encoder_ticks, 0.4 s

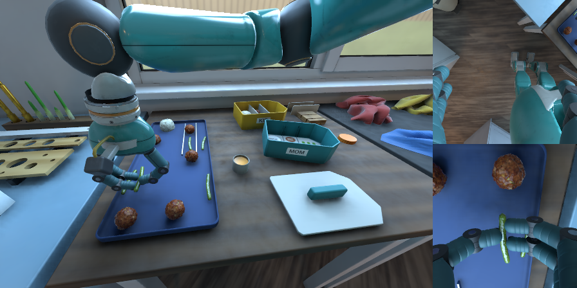R joints 64 43 -64 108 64 -85 20, 415 -89 31, 7 9 -99, 58 81 11, 3, tips 0 -12 129, 12 8 130, -12 9 130. L joints 126 88 -73 121 -50 104 -24, 298 239 424, 0 0 -100, 0 -100 0, 126, tips 0 75 145, 12 -74 147, -12 -74 147. Torso joints 476. Base. Head -46 36. Camera 169 -63 265, 57 -58 -58, -72 -70 0
2775,2540,1324,3276,2777,1086,2270,3,0,-12,129,12,8,130,-12,9,130,3481,3048,1215,3427,1481,3231,1779,126,0,75,145,12,-74,147,-12,-74,147,476,0,0,2048,1527,2453

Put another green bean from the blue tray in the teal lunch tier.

2774,2623,1349,3362,2828,1058,2303,1,0,-9,127,12,6,130,-12,7,130,3479,3045,1214,3427,1480,3230,1779,126,0,75,145,12,-74,147,-12,-74,147,477,0,0,2048,1527,2453
